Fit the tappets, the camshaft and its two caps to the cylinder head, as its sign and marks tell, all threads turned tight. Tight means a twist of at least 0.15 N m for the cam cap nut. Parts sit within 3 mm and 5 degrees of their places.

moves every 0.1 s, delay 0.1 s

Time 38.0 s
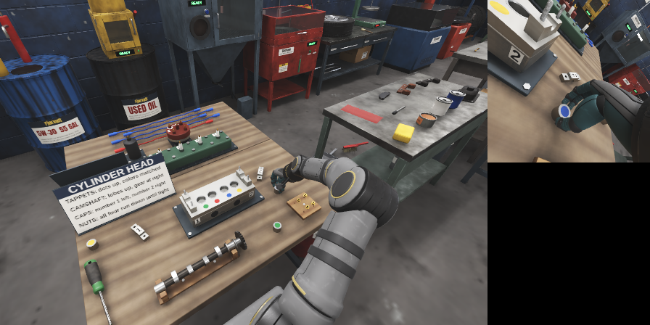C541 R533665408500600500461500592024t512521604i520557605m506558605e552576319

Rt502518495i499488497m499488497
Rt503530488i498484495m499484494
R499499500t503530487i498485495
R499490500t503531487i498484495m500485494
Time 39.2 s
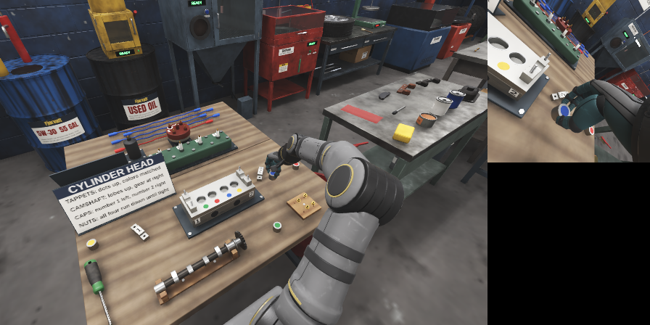C541 R525642406500600500458500591020t513523604i521556605m504555605e545564311

R438467484499494500500i498487496m500489495
R432482483499493500500
R429494483499492500500
R432510484500493500500t502523491
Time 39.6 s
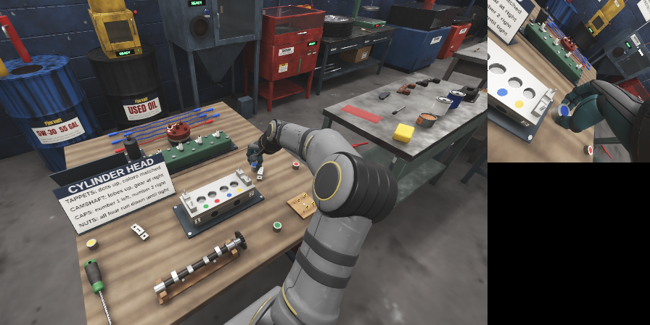C540 R507630401500600500453500588020t513523604i521556605m505555605e538558307

R437523485500494501500
R450533488500495501500
R464537491
R479534494t502525491m500488495
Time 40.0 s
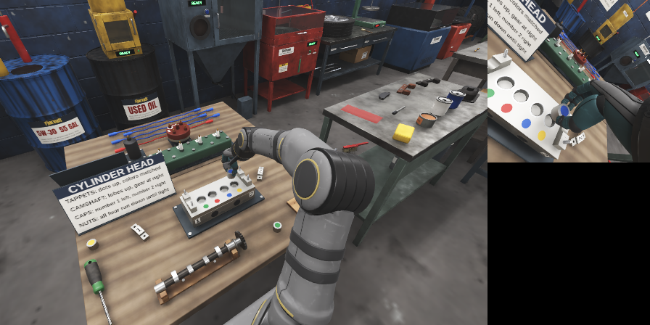C540 R488635397500600499447501585020t513523604i521556605m505555605e531557309

R490527497500499500500
R496517499
R499509500
hold
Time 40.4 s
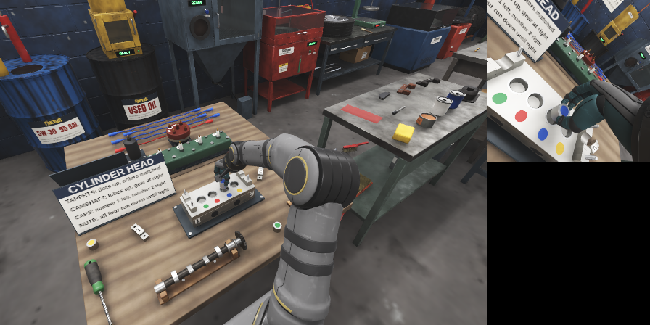C541 R482644395500600499445501584020t513523604i521556605m506555605e529559313

hold
hold
Rt502524491
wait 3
R500502501
R501505502
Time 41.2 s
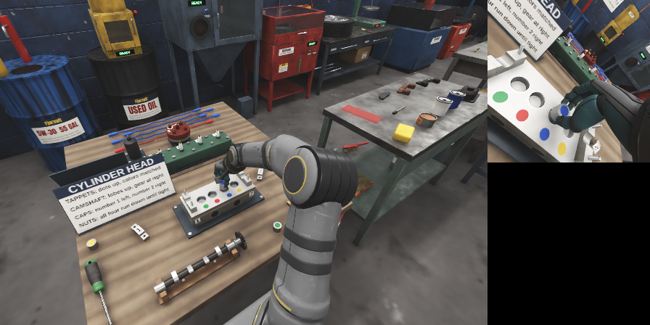C541 R482645395500600499445501584020t513523604i521556605m506555605e528559313

R501507502
R501508501
R501508501
R501509500
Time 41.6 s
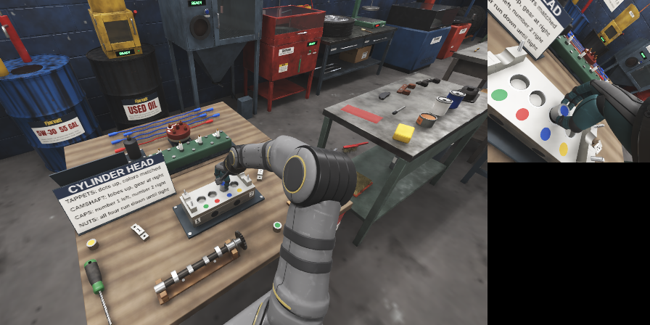C541 R482647395500600499445501584020t513523604i521556605m506555605e528560314

R500509500
R499509500
hold
R500503501t503523492i497487496
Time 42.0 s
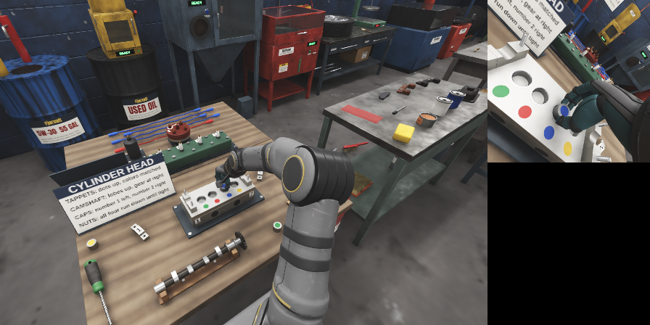C540 R483650395500600499445501584020t513523604i521555605m506555605e528561316

hold
hold
hold
Rt502518494i498490497m499492497
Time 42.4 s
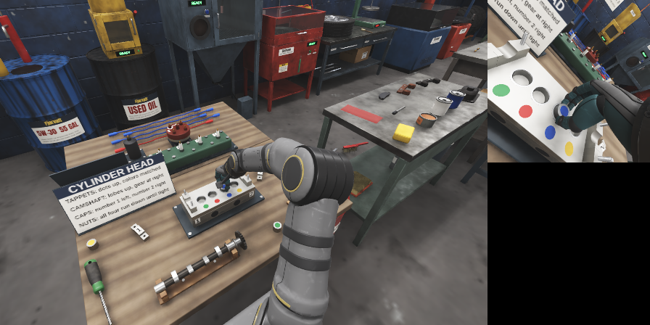C540 R483650395500600499445501584020t513522604i520555605m506555605e528561316

Rt501506498i499497499m500497499
R500500500t500499500i500501500m500501500
Rt500499500i500501500m501502500
Rt500499500i500502500m500502500
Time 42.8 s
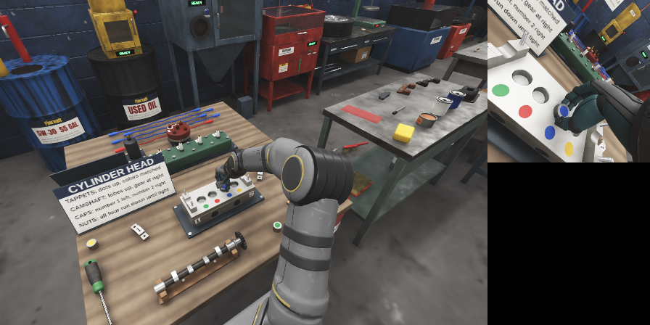C540 R483650395500600499445501584024t513520604i520557605m505556605e528561316

Rt500499500i500502500m500502500
Rt500495500i500506500m500506500
Rt500494500m500506500
Rt500496500
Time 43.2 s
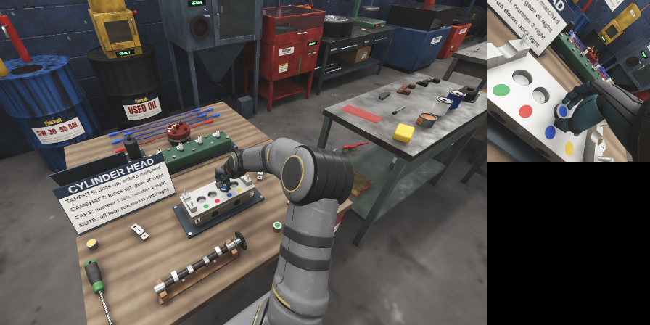C540 R483650395500600499445501584031t513517604i521561605m506560605e528561316

hold
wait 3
R502487499t500498500i499503500m500503500
R507476496500499500500
R521473486500497500500
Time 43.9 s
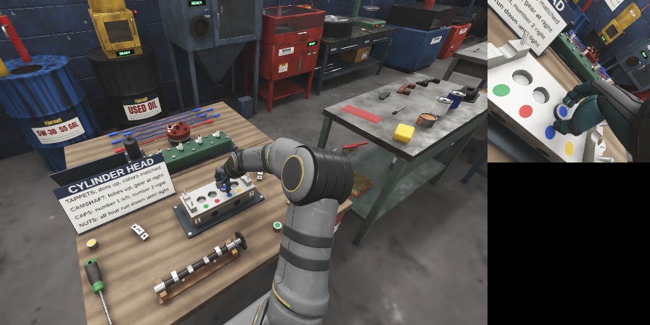C541 R483650395500600499445501584037t513514604i520564605m506564605e528561316

R535479475500494500500
R547489467500492500500
R553496463500491500500
R555503462500490500500
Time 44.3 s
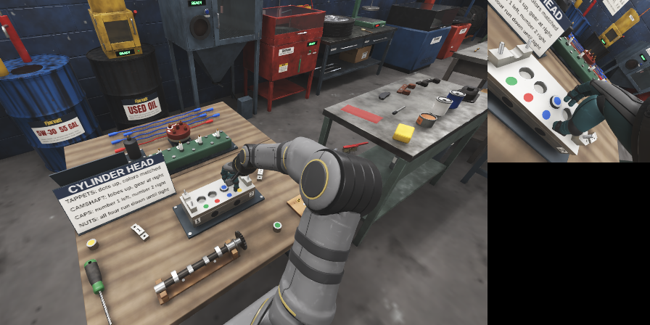C541 R491643389500600500441500581041t513513604i520566605m506566605e536557308

R555509461500490500500e548507463
R555514461500490500500
R554518462500491500500
R552519464500491500500
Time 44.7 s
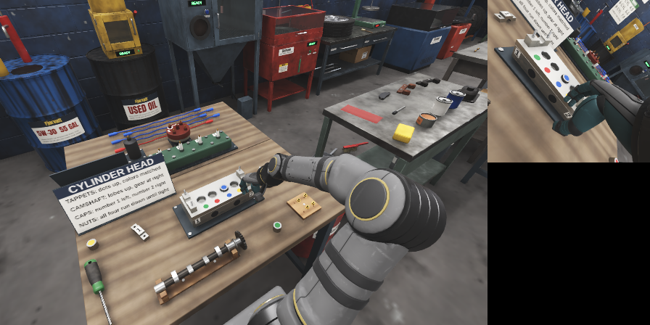C540 R508645378500600500433500575041t513513604i520566605m506566605e550558297

R547519467500492500500
R539518473499493500500
R529516479499495500500
R519515487
